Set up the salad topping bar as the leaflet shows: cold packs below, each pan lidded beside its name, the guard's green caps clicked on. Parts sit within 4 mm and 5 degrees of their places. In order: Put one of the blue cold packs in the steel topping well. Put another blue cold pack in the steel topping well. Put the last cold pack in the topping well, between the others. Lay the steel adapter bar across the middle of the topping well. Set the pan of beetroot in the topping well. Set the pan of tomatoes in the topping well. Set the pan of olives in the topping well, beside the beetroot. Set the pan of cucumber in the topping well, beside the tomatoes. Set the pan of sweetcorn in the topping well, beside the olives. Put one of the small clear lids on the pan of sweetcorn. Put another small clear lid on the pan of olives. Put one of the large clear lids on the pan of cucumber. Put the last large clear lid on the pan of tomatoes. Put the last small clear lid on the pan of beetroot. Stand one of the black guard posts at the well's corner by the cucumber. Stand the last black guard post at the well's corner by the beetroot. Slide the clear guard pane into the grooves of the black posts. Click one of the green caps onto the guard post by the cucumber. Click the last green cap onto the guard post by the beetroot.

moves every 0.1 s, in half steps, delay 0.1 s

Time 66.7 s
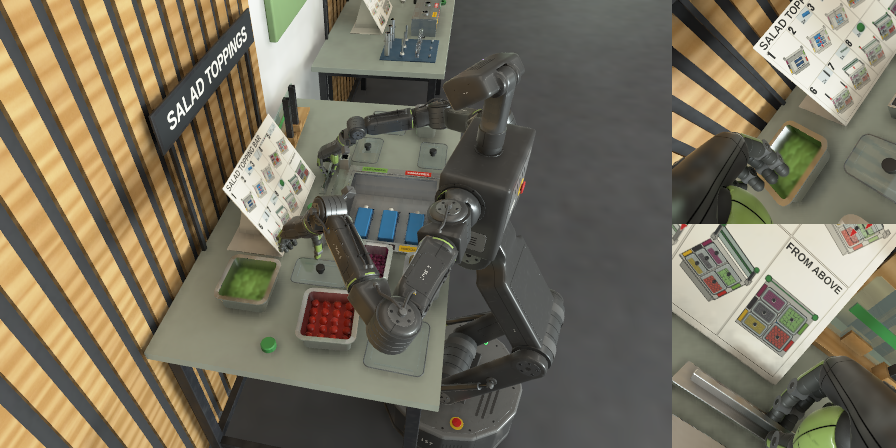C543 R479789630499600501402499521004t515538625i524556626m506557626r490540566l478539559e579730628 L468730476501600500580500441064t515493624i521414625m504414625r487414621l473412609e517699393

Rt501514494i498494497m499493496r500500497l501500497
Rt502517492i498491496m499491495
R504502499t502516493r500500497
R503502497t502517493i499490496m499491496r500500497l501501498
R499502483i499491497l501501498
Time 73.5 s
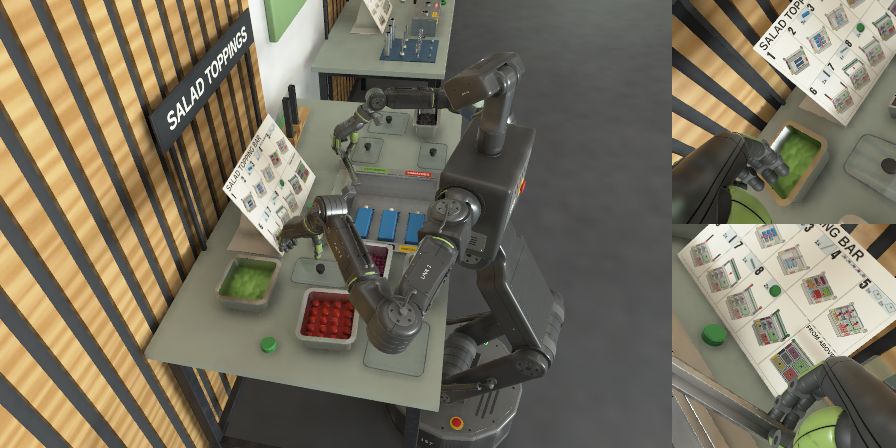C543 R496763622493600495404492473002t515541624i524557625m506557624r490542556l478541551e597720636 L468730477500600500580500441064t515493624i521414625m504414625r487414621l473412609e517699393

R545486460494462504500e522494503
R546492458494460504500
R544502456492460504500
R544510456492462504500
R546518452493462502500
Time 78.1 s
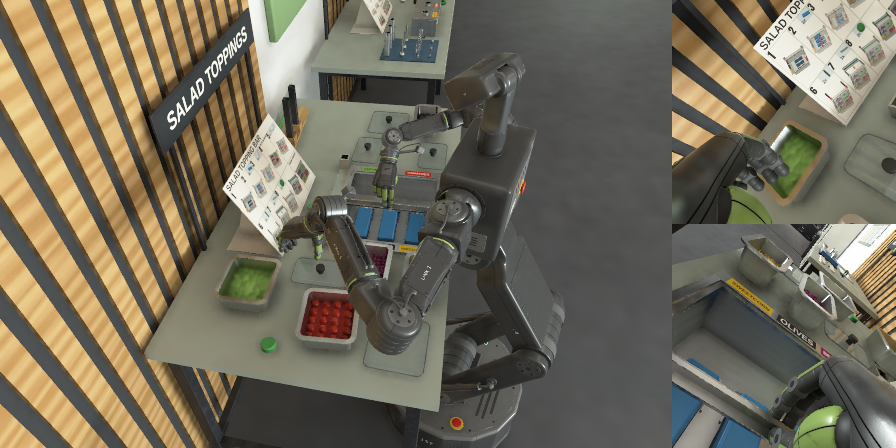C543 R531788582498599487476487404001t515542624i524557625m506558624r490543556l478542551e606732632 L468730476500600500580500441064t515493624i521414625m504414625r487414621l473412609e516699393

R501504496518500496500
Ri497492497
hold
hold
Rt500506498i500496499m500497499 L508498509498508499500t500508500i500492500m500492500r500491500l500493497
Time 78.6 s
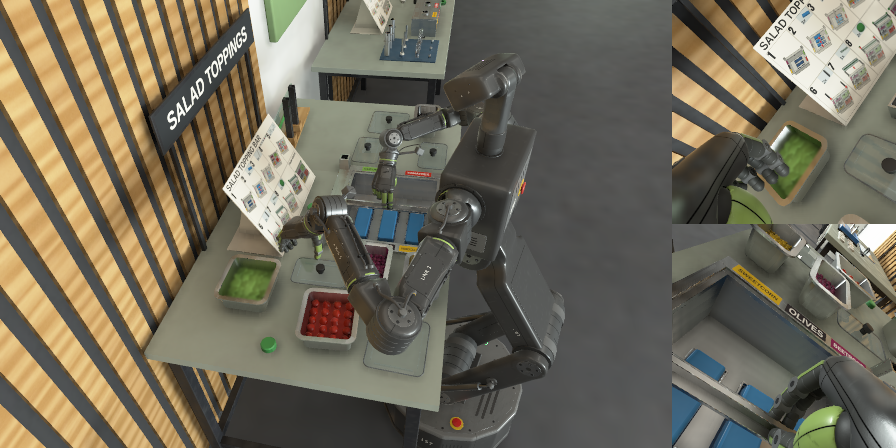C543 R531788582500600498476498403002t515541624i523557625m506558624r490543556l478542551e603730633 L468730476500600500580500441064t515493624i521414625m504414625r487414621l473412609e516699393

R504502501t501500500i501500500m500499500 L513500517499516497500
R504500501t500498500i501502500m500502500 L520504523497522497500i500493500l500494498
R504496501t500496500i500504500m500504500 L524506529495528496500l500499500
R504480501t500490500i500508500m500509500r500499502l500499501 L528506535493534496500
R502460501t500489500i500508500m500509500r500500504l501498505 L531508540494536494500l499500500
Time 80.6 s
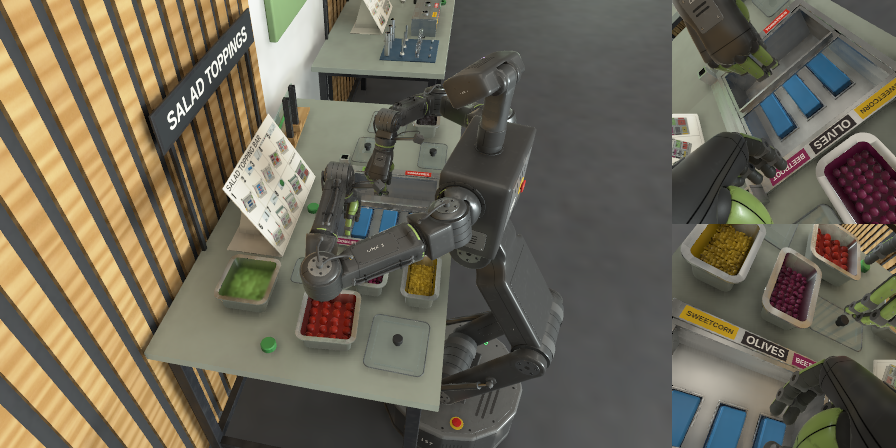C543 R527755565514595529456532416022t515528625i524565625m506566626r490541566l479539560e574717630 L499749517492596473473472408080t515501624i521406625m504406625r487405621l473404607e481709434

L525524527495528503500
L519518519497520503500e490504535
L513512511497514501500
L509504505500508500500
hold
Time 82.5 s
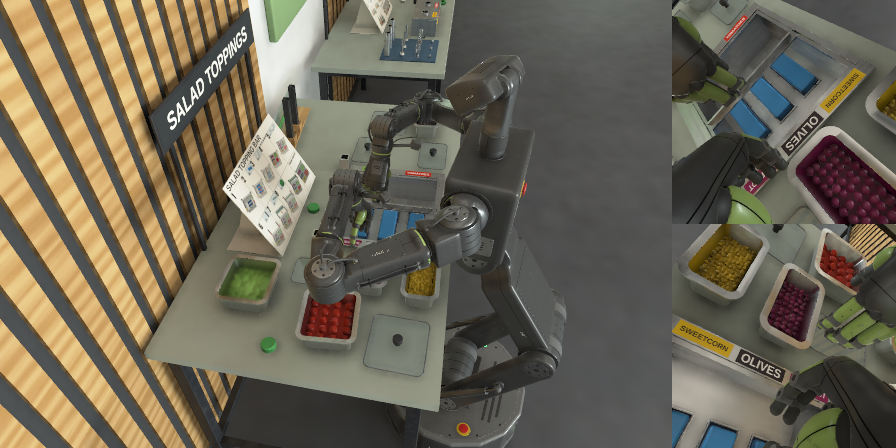C543 R523756552512595530464532412022t515528625i524565625m506566626r490541566l479539560e564718620 L504755508488595470463467413080t515501624i521406625m504406625r487405621l473404607e486712427

B481523553
B485517540
B492510523
hold
hold
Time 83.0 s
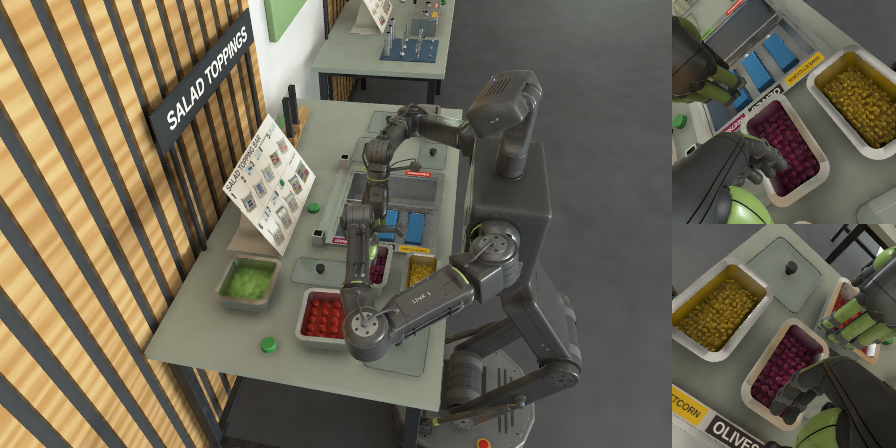C543 R521755525506594532480533408022t515529625i524565625m506566626r490541566l479539560e549718601 L509754478493595469479468407080t515501624i521406625m504406625r487405621l473404607e504712398

hold
hold
hold
hold
hold
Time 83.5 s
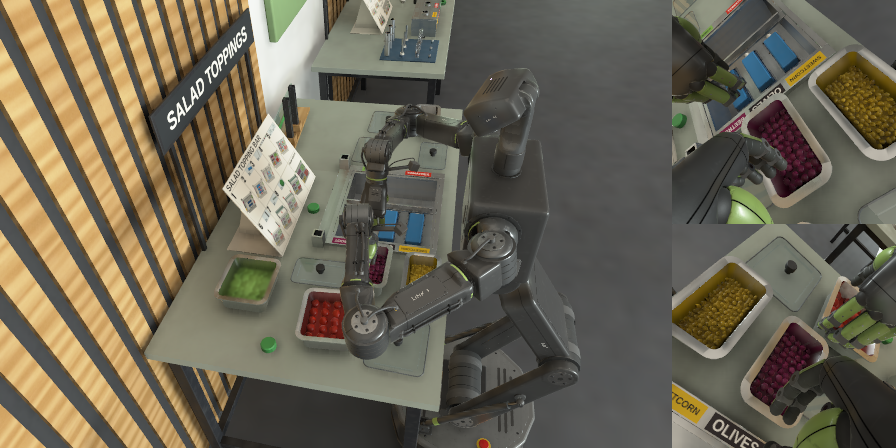C543 R520756527506595532480532408022t515529625i524565625m506566626r490541566l479539560e548718601 L508755479493595469479468408080t515501624i521406625m504406625r487405621l473404607e504712398

hold
hold
hold
Rt500499500i500502501
Rt500490501i500512502m500506501r500500503l500500501
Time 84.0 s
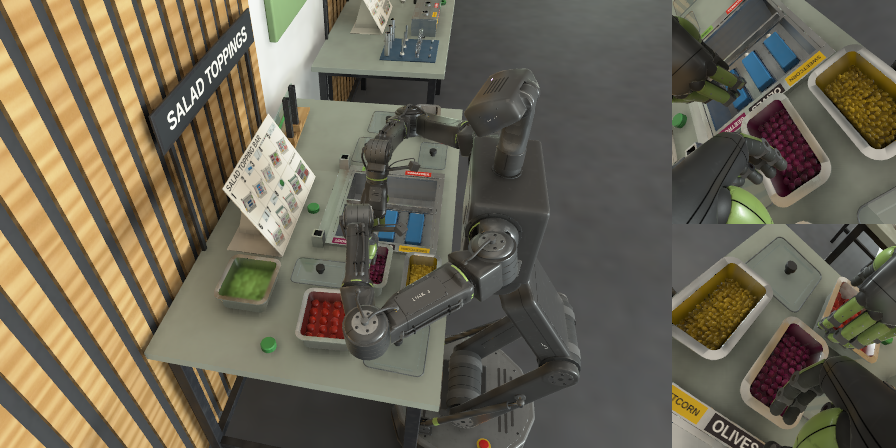C543 R520755526506595532480532408022t515528625i524565625m506566626r490541566l479539560e548718601 L508754479493595469479468408080t515501624i521406625m504406625r487405621l473404607e504712398

Rt500476501i499524502m500519502r499501525l501498514
Rt500466499i498534499m499531501r497526551l499509538
Rt500468497i497526497m498532499r495555552l494539547
Ri497517497m498523498r498564530l492567528
Rm499512498l493556506
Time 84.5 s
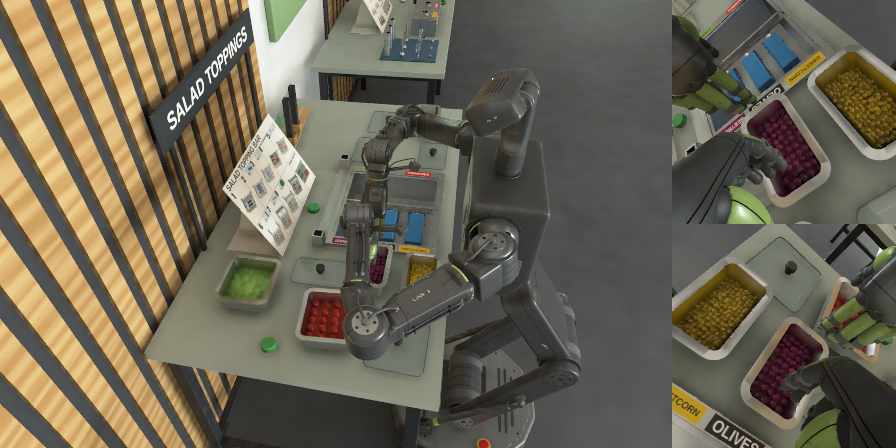C543 R520755526506595532480532408092t515493624i522601626m505598627r486575622l476559606e548718601 L508754479493595469479468408080t515501624i521406625m504406625r487405621l473404607e504712398

Rr502517498l499525496
Rr501506499l501506497
Rl501504498
hold
Rr500501500l499503498
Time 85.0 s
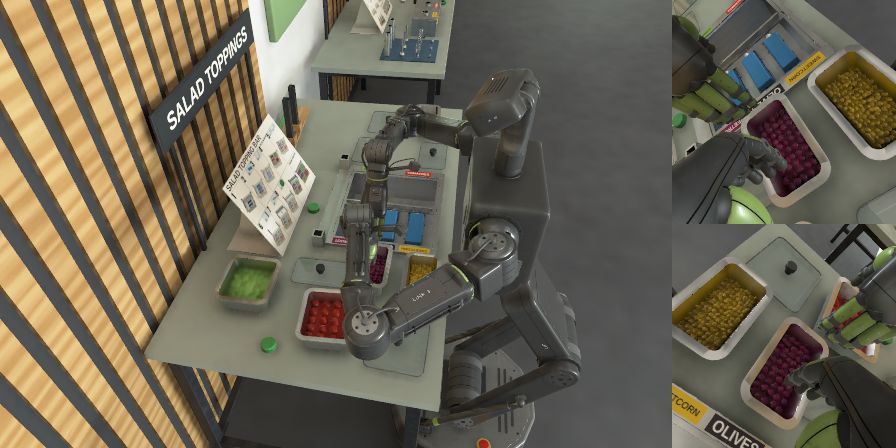C543 R520755526506595532480532408096t515488623i521605624m504606625r488606622l472603603e548718601 L508754479493595469479468408080t515501624i521406625m504406625r487405621l473404607e504712398

hold
hold
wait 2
R503500499t500502501i500499501m500499500r500499500l500501500 L503500499
R503516497t500510502i500491502m500488500r500488500l500495503 L503516497
R504534495i500491501l500495502 L503534497
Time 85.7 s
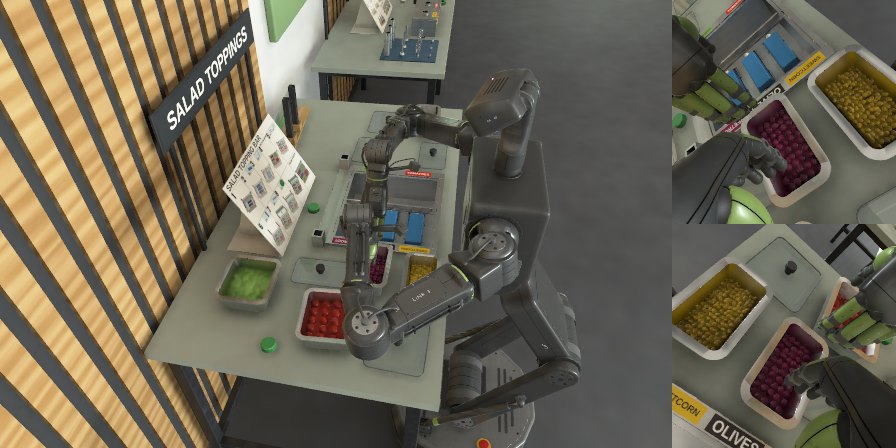C543 R520756526506595532480532408096t515488623i521605624m504606625r488607622l472601604e548718601 L508755479493595469479468408080t515501624i521406625m504406625r487405621l473404607e504712398

R502550494m500495500l500498501 L504550495
R502558494t500504500i500497500m500497500l500499501 L504558495
R503556497t500503500i500499500 L503554497
R503546499500502500500t500501500i500498500l500499500 L503546499
R502536501t500504500i500496500l500499500 L503536499
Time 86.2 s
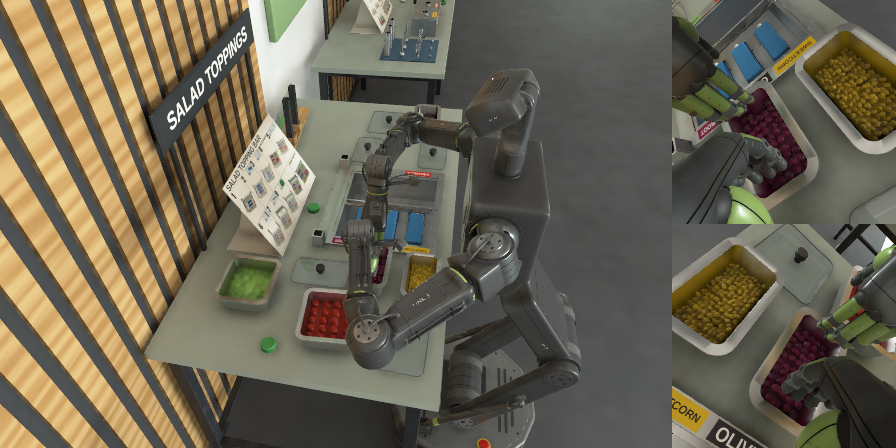C543 R521769525507595532480532408081t515499625i521595626m504595625r488595622l472597606e550725600 L509768478493595469479468408080t515501624i521406625m504406625r487405621l473404607e506719396

R502528501t500499500i501500500 L503528497
R504514508t500499500i500501500 L501514492
R506502515 L498502487
R505498516 L499498483
R506498515 L499498483
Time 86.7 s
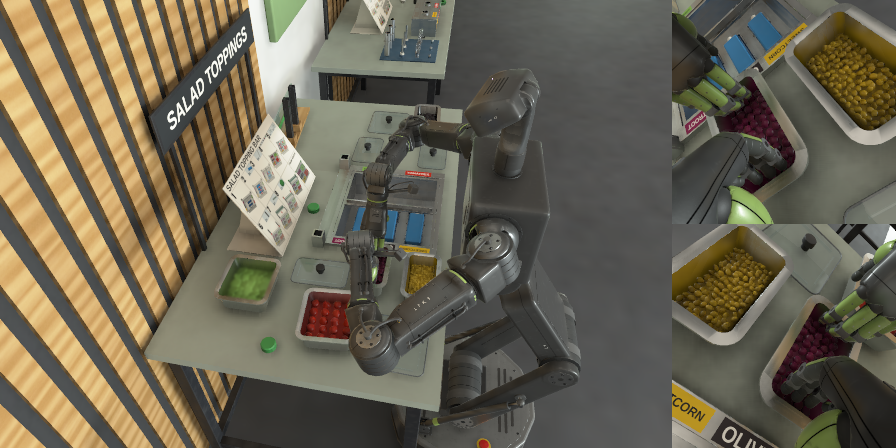C543 R521775527507595532479533408081t515499625i521594625m504594625r488595622l473592608e553727601 L508774476493595469479468408080t515501624i521406625m504406625r487405621l473404607e508721394

R506498515 L498498482
R506498515i500498500 L498498482m500502501
R504500512 L498500487497500501500i500505501m500505501
Ri501494501m499494500r500496500 Lr501504501
Ri501492501m499492500 Li500509502m500509501r501505501
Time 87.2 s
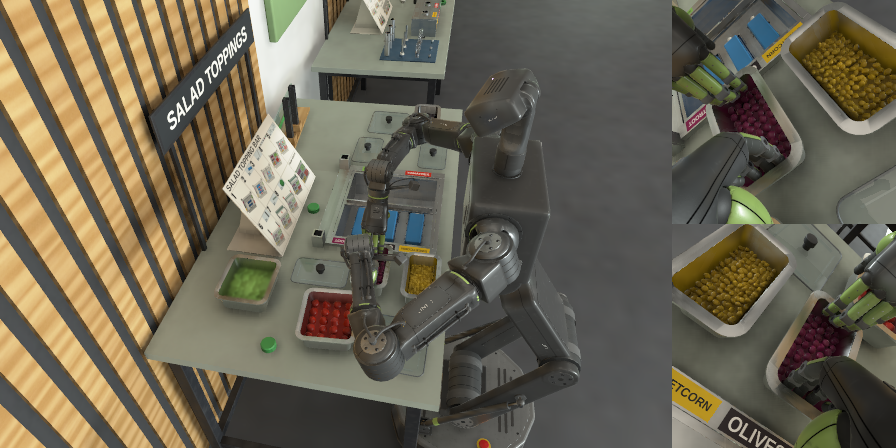C543 R522775529506595531479531407086t515499625i521600624m504600625r487598621l473592608e556727603 L508774474493595470479469407086t515501624i521400624m504400625r487401621l473404607e510721391

R504500508i501491501m499491500r500494500 Li500510502m500510501r501506501
R504498508t500501500i500490502m500490501r500494501 L499498491i500511502m499511500r501507501
R504484508i500489502m500489501r500493501 L499486489i500512502m499512500
R503470511m500488501 L499472491i500512502r500507501
R501468522i500487502r500492501 L497468503i500513502m500513500r500508501
R501472536i500487502m500487500 L495472515
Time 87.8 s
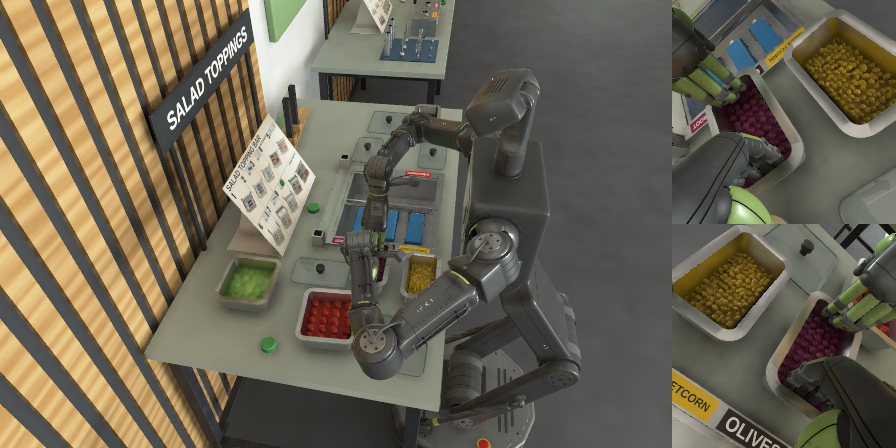C543 R521771529506595530480531407084t515500625i521599625m504599625r487597621l473592608e555726604 L508770474493595470478469407084t515501624i521402625m504401625r487403621l473404607e509720391

R496476556i500486502m500486500r500492501 L490476535i500514501m500514500
R492480575 L485480552i500514501r501508500e466488556
R490482594i500485501m500486499r500492501 L483482570i500515501m500514500
R488482606m500485499 L481484582m500514500
R487484614504502499500i500485501 L479486588i500515501m500514499
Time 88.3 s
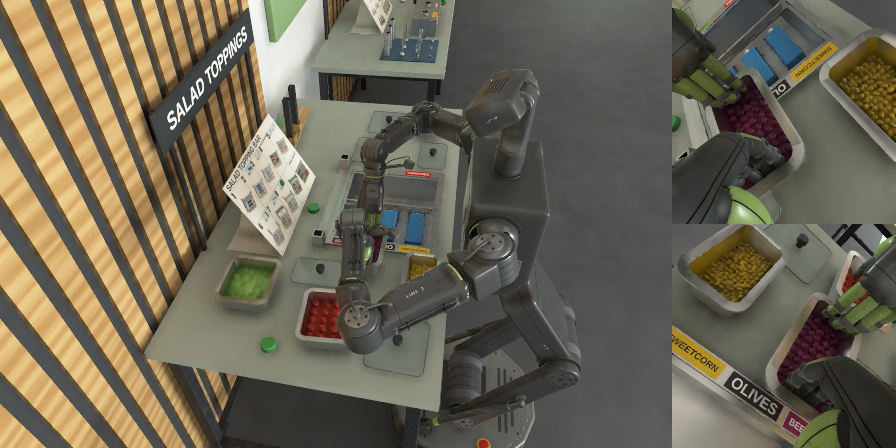C543 R518765544506595530480531407083t515500625i521597625m504597625r487596622l473592608e563720610 L505764490493595470478469407082t515501624i521404625m504403625r488405621l473404607e502717405

R487488614i500485501m500485500r501492500 L479490588m500515499
R487494614i500485501e553474524 L480494586i499515501
R487498614i500485501 L478498585r500506501
R487502614i500485501m500485499r500494500 L476504585497500501500
R488504612i500485501 L477508581i499515501m499515500
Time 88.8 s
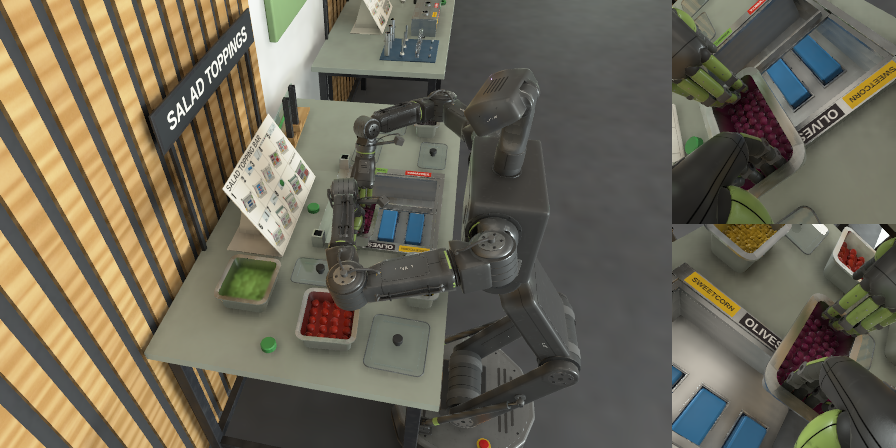C543 R514764571506595529480530407081t515500625i521595625m504595625r488594621l473593608e576714616 L500762518493595470478469408081t515501624i521405625m504404625r488406621l473404607e496717432

R488508604 L478512571
R493510590506504500500i500485501 L480512559i500516502
R497508571 L485512539
R499504554i500484501r500495501 L487510521
R501502534 L489506503i500516501m501516499
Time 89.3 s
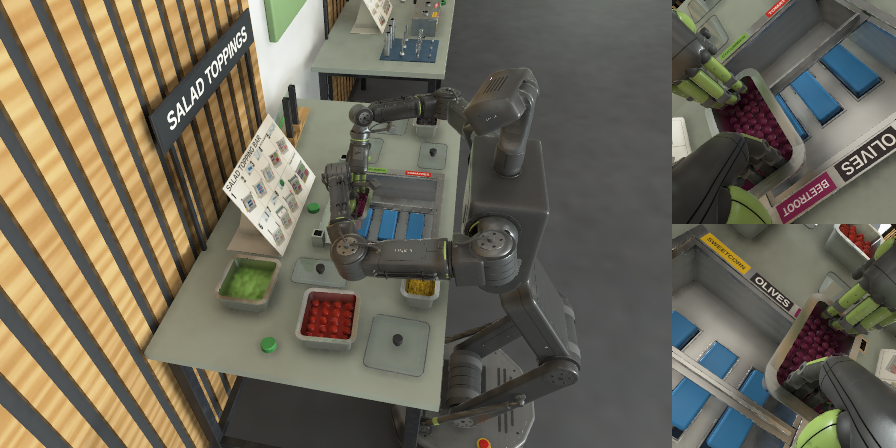C543 R510766591507595529480530407081t515500625i521595625m504595625r487594621l473593608e581714618 L497765538493595471477470408081t515501624i521405626m503405625r487406622l473404607e498717453

Rr500496501
R505498516 Li500517501r501505500
Rm500485500
Ri500484502r501496500
R506506515 L494510481r500504500
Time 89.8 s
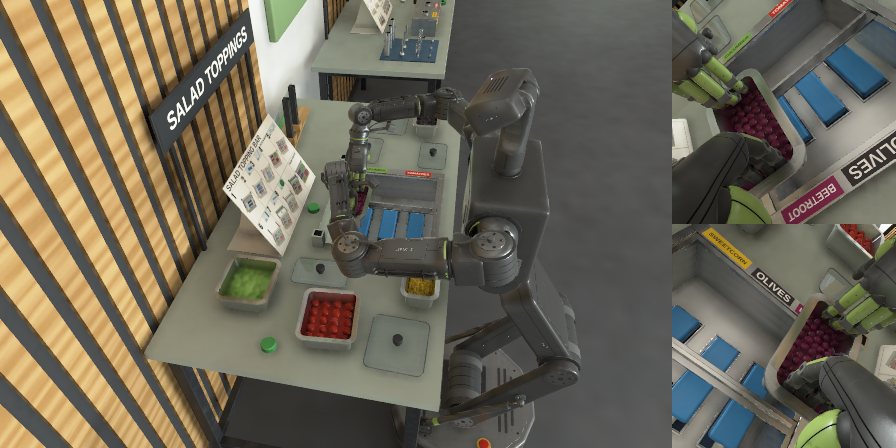C543 R510767592506595530480530407081t515500625i521595625m504595625r487594622l473593608e581714618 L496765539493595471477470407080t515501624i521405626m504405625r488406622l473404607e499717456

R503526509m500484499 L493530477e499506491
R503548505i500483501 L492554472495498503500i499517500
R504564506r500496500 L494570473r500503500
R507568511506502500500 L496574473
R508560513 L495562477m500515499r500502500
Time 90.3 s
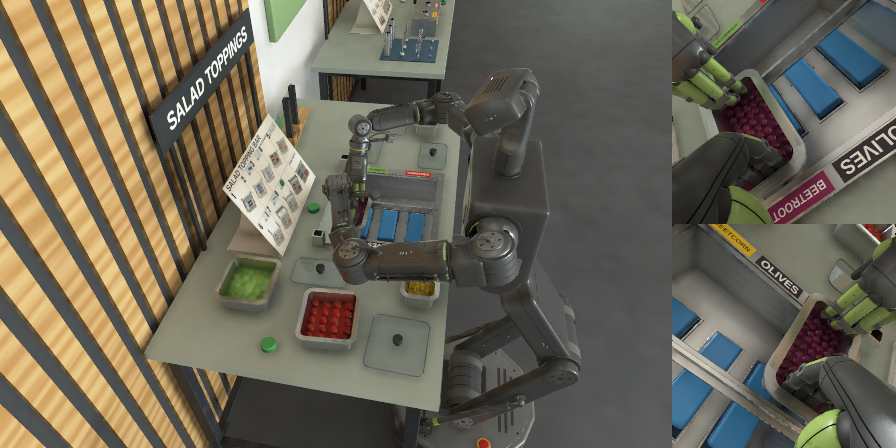C543 R509778591507595530480530407080t515500625i521595626m504595625r488594622l473593608e580717617 L496777538493595471477470407080t515501624i521406625m504406625r487407622l473404607e500722454

R507542517r500497500 L494546479
R508524522505502497500 L494530485494498500500
R506512525504502495500i500483500 L494518487494498498500i500516501r500501500
R503512522504502493500 L492516487493498496500
R502512520 L489516484m500515499
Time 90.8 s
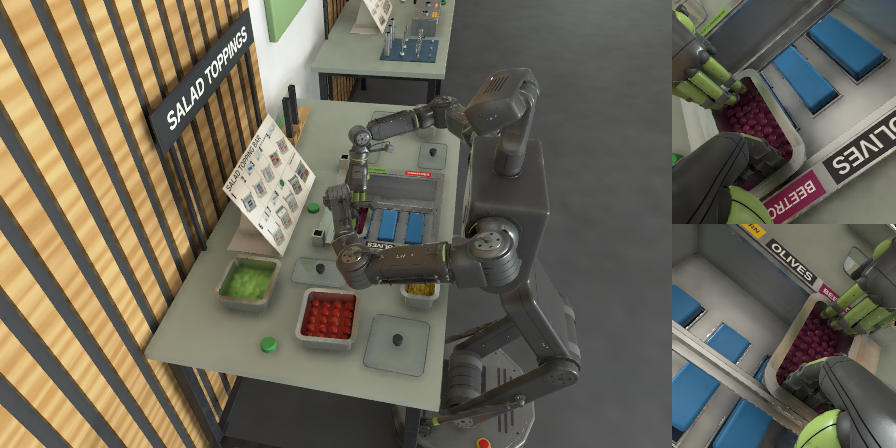C543 R510786591508595529480530407080t515500625i521595625m504595625r488594621l473593608e579720616 L497785538495596471477470407080t515501624i521406625m504406625r487406621l473404607e502727455

R500508519e492496499 L487512483r501501501
R500504519506502502500r500498501 L487508481496498505500
R502504518507502504500 L490508480496498507500
R505504516507504504500 L494508479496498507500m500514499r500501500
hold
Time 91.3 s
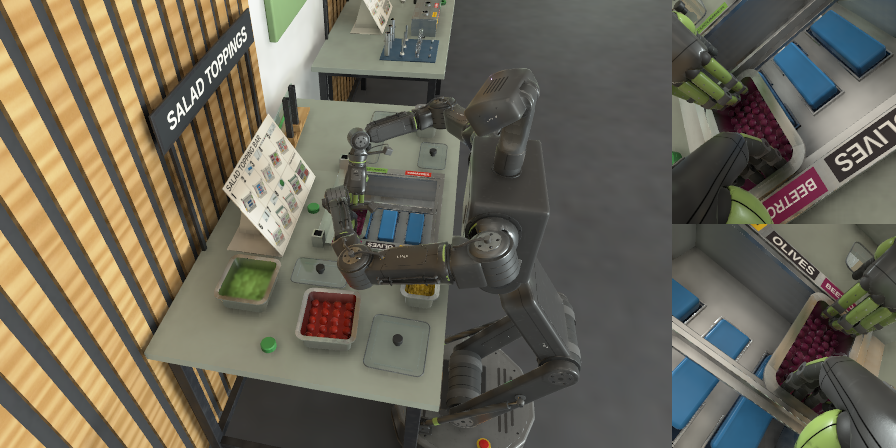C543 R509789591507595530480531407080t515500625i521594625m504594625r488594622l473593608e578721616 L496787539494596471477471407080t515501624i521406625m504406625r488406622l473404607e502728456

hold
R502502501t500496500i499488502m500489500r500503500l499506498 L495508496t500503500i500513501m500512499r500498500l500498499
R497500484t500490499i499492504m499496501r499511500l499509496 L500508513t500510499i500506503m500503501r500491500l499492496
R494498475i499495503m499500501r500511499l499509496 L503504522i500502503m500499501r500490500
R493492470502500501500i500500501m499506501 L506494527i500498502m500492502r500492499l500496498
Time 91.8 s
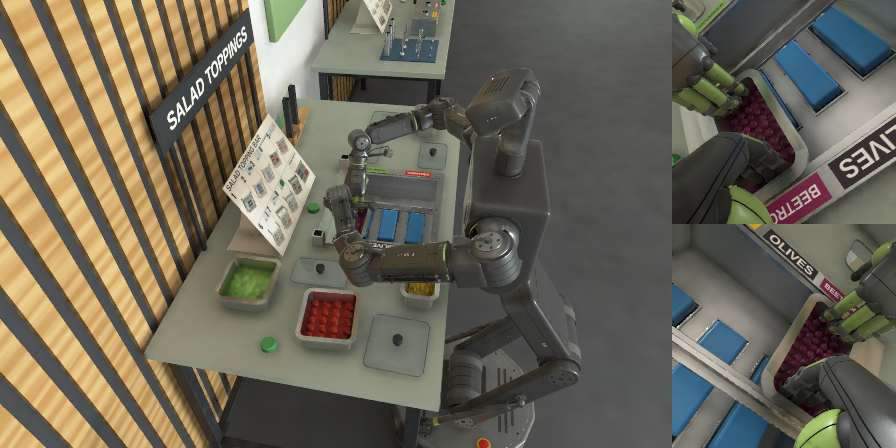C543 R508789589507595531479532408081t515493624i521589628m504589626r487601622l472600605e578721615 L496788541493595470478469408080t515507624i521411627m504411625r488401622l473400605e503728458

R496476475i500511498m500512500 L506472521499500502500t500502500i500490498m500488500l499497499
R498458487i501517496m501512499 L502454507i500488497m500489499l498498499e494470511
R502444494i500516496 L501442496i500488497m500492499
R503438492i500510497 L501436485l499499500
R499448478 L498444468e480468470
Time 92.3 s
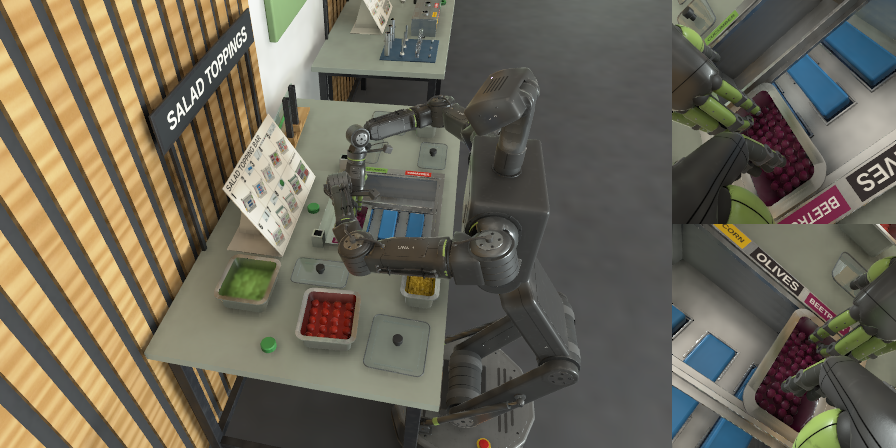C543 R507780585506595532479532408096t515490624i521598627m504603626r488605621l472602604e576719615 L496778544492595469478468408096t515511623i521399626m504396626r488395621l472397603e503723462

R494458460m500501500 L493456445500498500500i500498499e475470449
R489466437501498498500 L488462422
R485466419 L487464407500498500500
R483466406500498500500 L486468398i500497499
R483468401500498500500e441500474 L484470396499496497500
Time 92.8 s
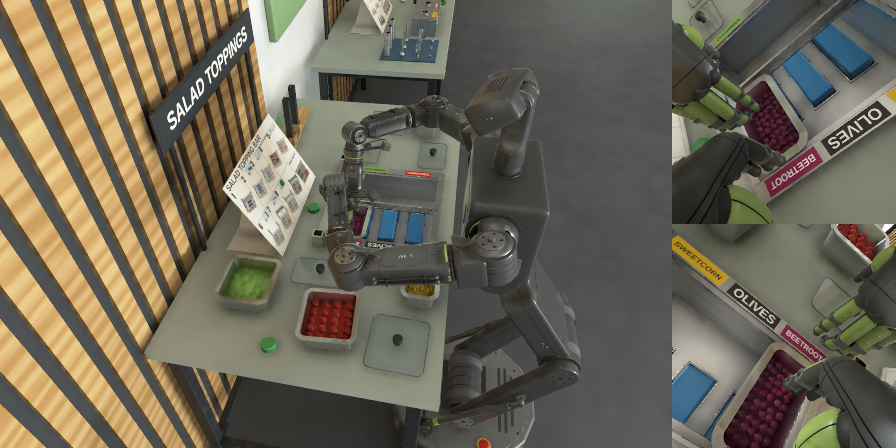C543 R504770571507594532480533408096t515490624i521601626m504604626r488605621l472602604e570718614 L494767526492595469480468407096t515511623i521400626m504396626r488395621l472397603e497717446

R483472399500498500500e435498468 L484472396
R483472399500498500500 L486474396498498499500
R482474397500496500500 L485476394
R482478397 L485478394500498500500
R482480397 L485480394e523484406
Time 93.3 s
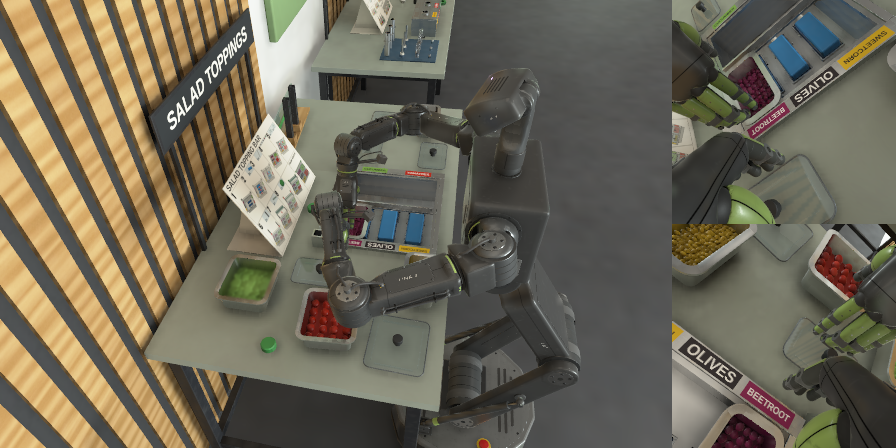C543 R499763544506594532482533407096t515490624i521601626m504604626r488605621l472602604e552718604 L489761497493595469482468407096t515511623i521398625m504396626r488395621l472397603e497714419

R482480397498498499500 L486482392498498499500
R482480397 L485482394
R482482397 L485484394498496499500
R482486397499498502500e443490424 L485484394
R481486399e448486421 L485486394498498499500
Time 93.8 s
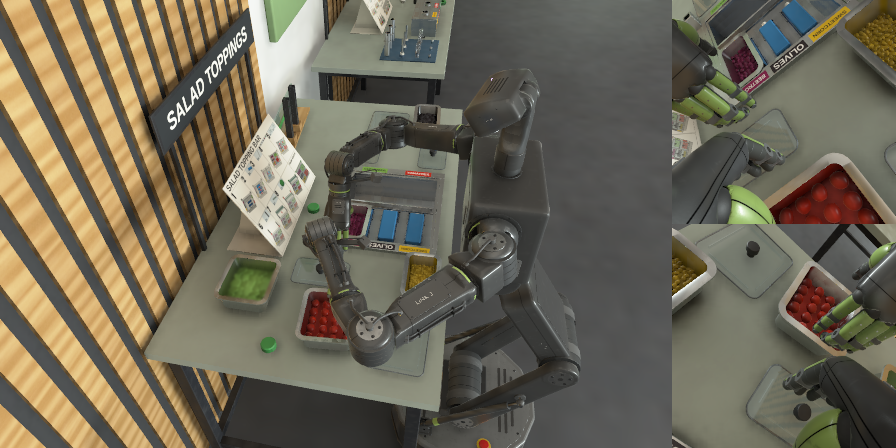C543 R494758516506595532483533407096t515490624i521601626m504604626r488605621l472602604e535718586 L485757468494595469484468407096t515511623i521398625m504396626r488395621l472397603e506711394

R483488399500498500500e453490415 L484488396498498499500
R483490401500496500500e460492413 L486488398
R484492410e468488420 L488490405498498499500
R488492422497498501500 L489492418
R492494442 L493494441498498499500
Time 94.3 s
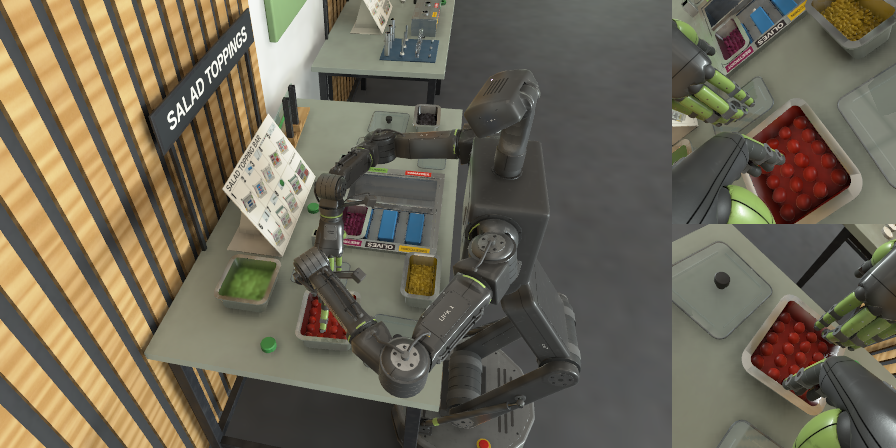C543 R488756489505594533486533407096t515490624i521601626m504604626r488605621l472602604e523715563 L480754441495595468485468406096t515511623i521398625m504396626r488395621l472397603e520708376

R494496462 L496494461
R498496482 L498496480
hold
hold
hold
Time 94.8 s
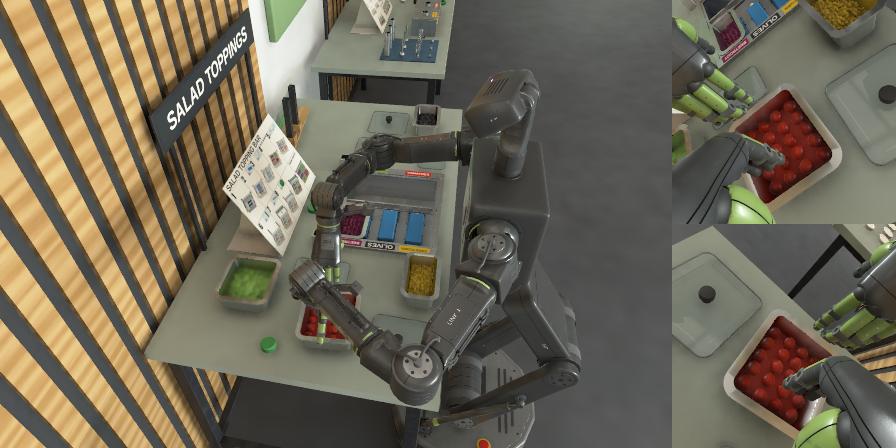C543 R487755481505595532486533406096t515490624i521601626m504604626r488605621l472602604e521714555 L479754433495595468486468406096t515511623i521398625m504396626r488395621l472397603e525707372

hold
hold
hold
R503498503 L503498503
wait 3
R503516503t500507501i500493500m500490500r500494500l500496502 L504514501t500492501i500508500m500510500r500506500l501508504
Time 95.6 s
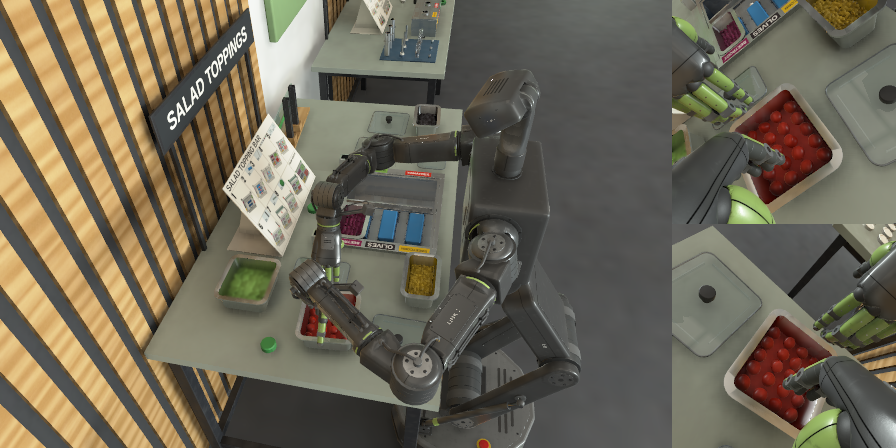C543 R487755482505595532486532406096t515490624i521601626m504604626r488605621l472602604e521714555 L479754433495595468486468406096t515511623i521398625m504396626r488395621l472397603e525707372

R501536504 L503534503
R499552508500498500500i500496500m500496500r500494500l500496502 L503550505500498500500i500503500m500504500r500506500
R497558508t500504500i500499499m500498500r500495500l500498501 L503558505i500499499m500499499r500505500l500502501
R501556504t500503501i500501500 L501556503t500491501i500503500m500502499
R502546501t500502500i500499500 L502546501t500498500i500502500m500503500e499508502
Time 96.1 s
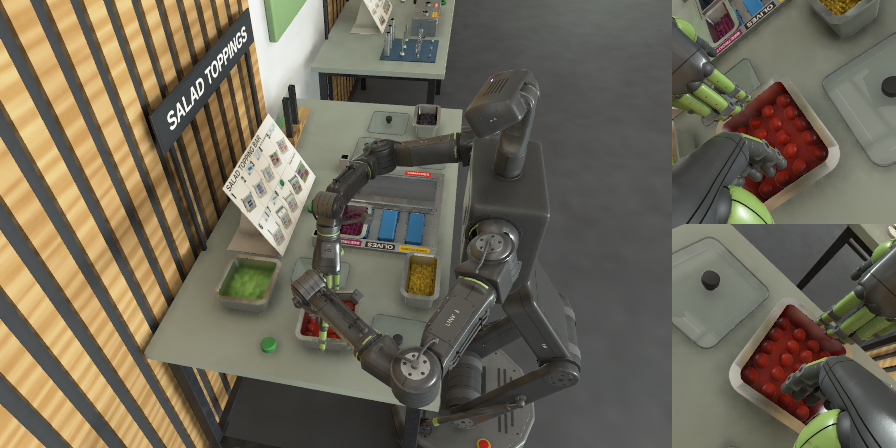C543 R487766483505595532487532406084t515497625i521595626m504597626r488598621l472596607e522719555 L479764434496595468486468406085t515503625i521403626m504403626r488402621l473404607e525710372

R504536501t500505500i500499500 L504536501t500487501i500506501m500504501
R503526503t500511501i500495501m500498500 L504526501t500503499i500499499m500501500
R503514509t500499500i500500499m500499500 L502514494i500499500
R505502516t500496499 L500502487
R506498519 L499496485i500499500m500499500
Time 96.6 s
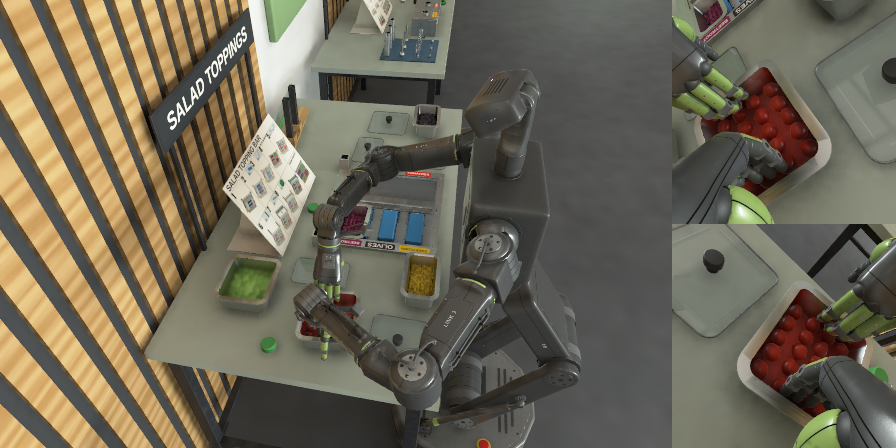C543 R487775483505595532487532406073t515506626i521592626m504594626r488595621l472596607e523724556 L479774433496595468486468406076t515498625i521407625m504406625r488405621l472404607e526712372

R504498518 L501496485
R504498518i501499501 L499496483499500502500
R506498521i501497501 L499498483
R504500518i501494501m500494500r500497501 L501498485i500506501m500506501r500503501
Ri500491502m500491500r500494501 Li500508501m500508501r500505501
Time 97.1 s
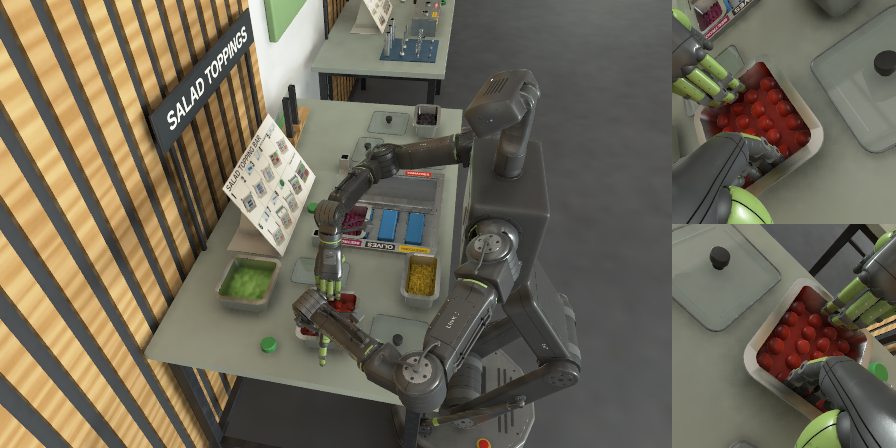C543 R487775486504595531487531406087t515499624i521601624m504601625r488599621l472596607e524725560 L479773430495595469486469406086t515501624i521400624m504400625r488401621l472404607e528712370

R502500513i500489502m499489500r500493501 Li500510501m500510501r500507501
Ri500488502m499488500r500492501 Li500511502m500511501
R502498513i500487502m500487500r500492501 L501496490i500512502m500512501r500508501
R502484513i500486502m500486500r500491501 L499484489i500513502m501513500r500509502
R504468514i500485502m500485500r500491501 L500468487i500514502m501514500
R511458510504504501500i500484502m500484500r500490501 L506456483i500515502m500515500r500510501
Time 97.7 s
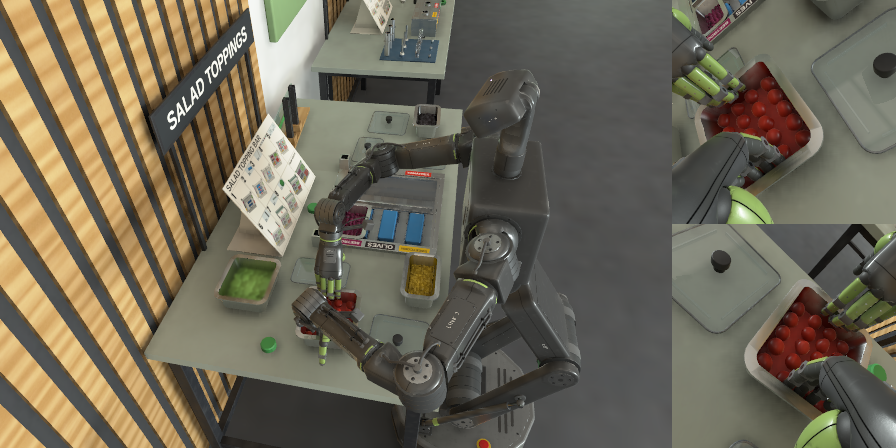C543 R487773486504595530488531406085t515499624i521599624m504599625r488598621l472596607e524724560 L479771430495595470486469406085t515501624i521401624m504400625r488402621l472404607e528711370

R519456506m500484500e492470504 L514454477496500501500i500515502m500515500
R522462503504504499500i501483502m500484500r500490501 L517460474496502501500i500516502m500516500r500510501
R524472504504506499500m500483499 L515470473i500516502m500516500r500510501
R516486510i501483501 L508482477i500517502m500517500r500510501
Ri500482501m500483499 L502492482
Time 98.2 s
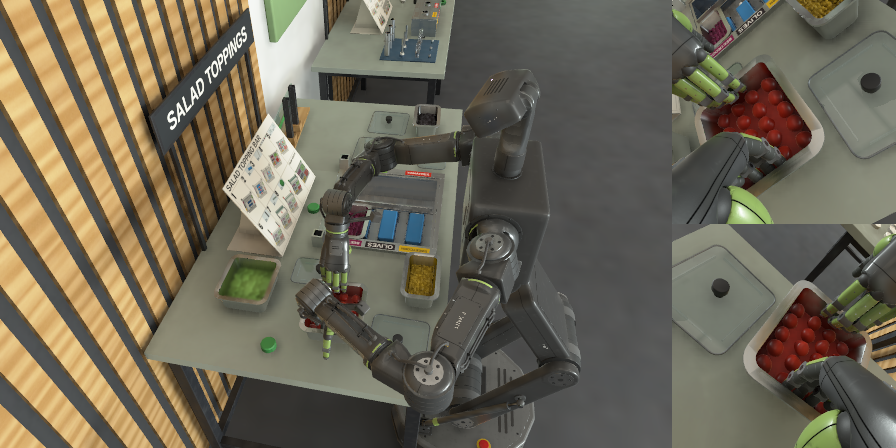C543 R492763483504595530485530406083t515499624i521597625m504597625r487596622l472596607e523719560 L482762428494595470483470406083t515501624i521403625m504402625r488404622l472404607e531708368

R500500519m500483499 Li500517501m500517499r500510500
Ri500482501m500483499r500491500 Li499518501m500518499r500510500
Rm500482499 Lr500510500
Ri500481501 B500499500
Rm500482499 Li500518501m501518499 B499495500
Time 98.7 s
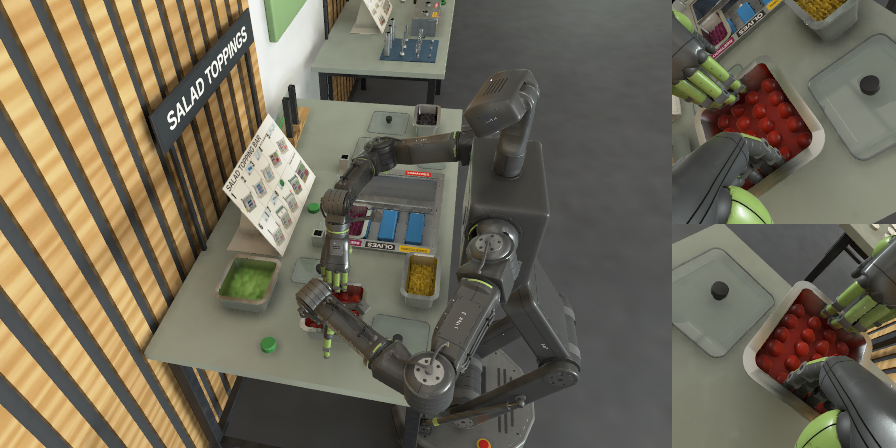C543 R492763483504595530485530406082t515499624i521596625m504596625r487594621l472596607e523719560 L482762428495595471483470406082t515501624i521404625m504404625r487405621l472404607e531708368

B498489500
Ri500481501 Lm501518499 B496482500
Rm500482498 Li500518501m500518499 B495474500
Ri500480501 Lm500519499r500509501 B494468500
Rm500481498r500493501 Li500519500 B493462500
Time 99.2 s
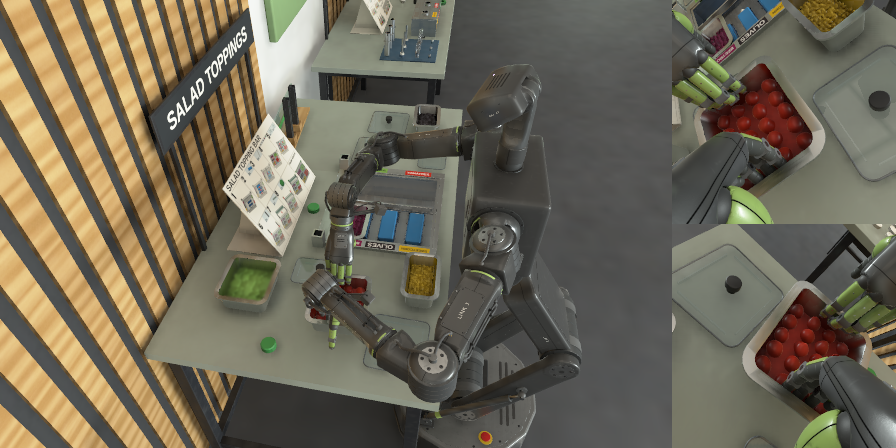C543 R495763489504595530485530406082t515499624i521596625m504596625r487594621l472596607e526719567 L485762435495595471483470406082t515501624i521404625m504404625r487406621l472404607e534708375

B492456500
Rm500481499 Lr500508501 B491451500
Ri500480501 B490446500
Li499518501 B489442500
Ri500479501 Lm501518498r500507500 B488438500
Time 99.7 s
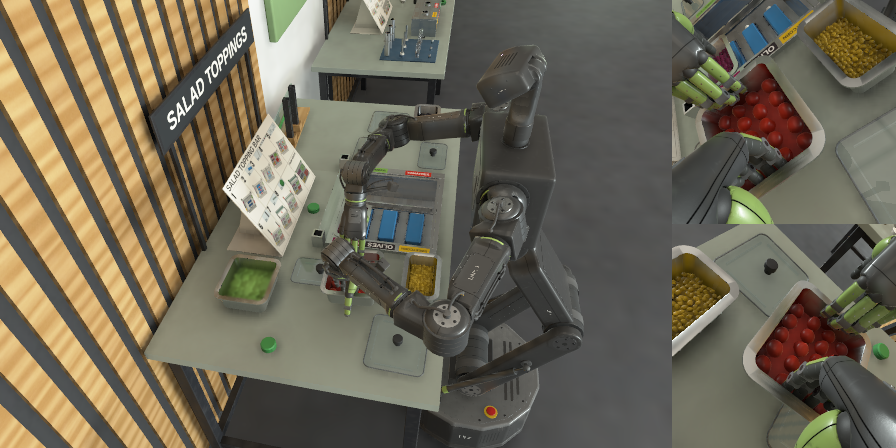C543 R506763515504595529485530406081t515499624i521595625m504595625r487594622l472596607e536719590 L497762461495596471483470406080t515501624i521406625m504405625r488406622l472404607e544708398

Rr500494500 B488435500
B487432500
Rm500481498 Lm500519498 B487431500
Ri500479501 Li500519501r500506500 B487429500
B487429500
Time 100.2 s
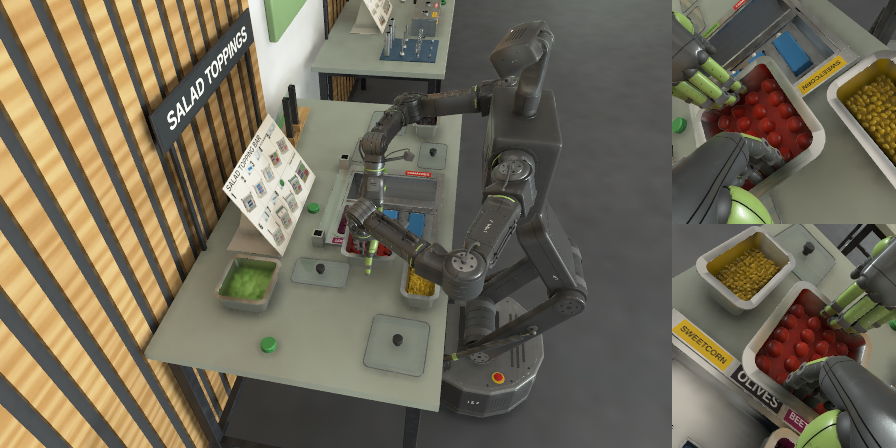C543 R521763549504596529485529406081t515499624i521595625m504595625r487594622l472596607e550719623 L511762496495595471483470406080t515501624i521406625m504405625r487406622l472404607e558708431

Rm500480498r500495500 B486429500
Ri500478501 Li499519501r500505500 B486429500
B487430500
Rr500496501 B488433500
Lr500505501 B488436500
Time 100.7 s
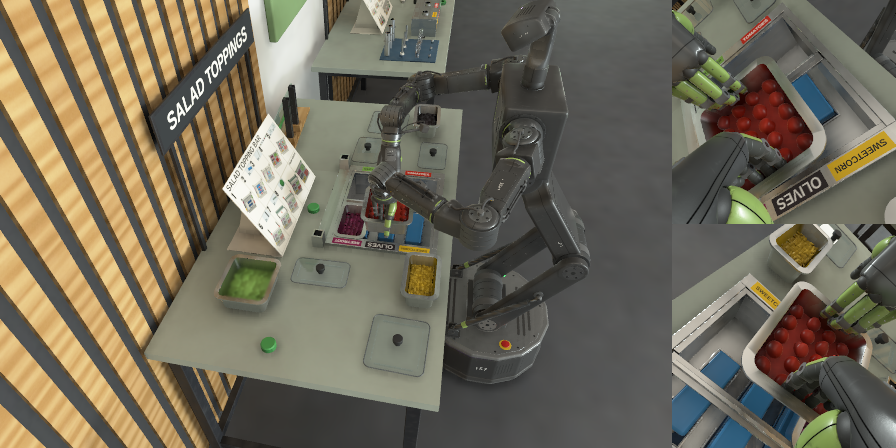C543 R537763585504596529485529406081t515499624i521595625m504595625r487594621l472596607e565719659 L527761531494595471483470406080t515501624i521405625m504405625r487406621l472404607e574708467

Rm501480498 B488439500
B489443500
Rr500496500 Lr500505501 B490447500
Rm500480498 Lr500504500 B491452500
B492457500
